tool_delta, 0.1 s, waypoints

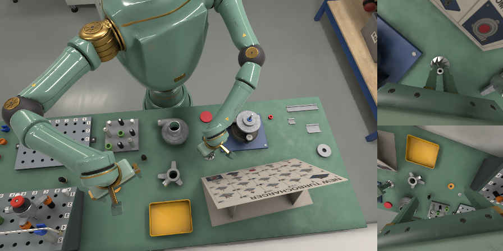R -191 729 136, 0 100 0, -82 0 -58, 110. L 100 978 327, -1 100 1, -81 0 -59, 15. Base. Camera 1014, 1 91 42, 100 -1 0

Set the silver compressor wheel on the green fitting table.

R501500500 L500499501500500501513 B500500500
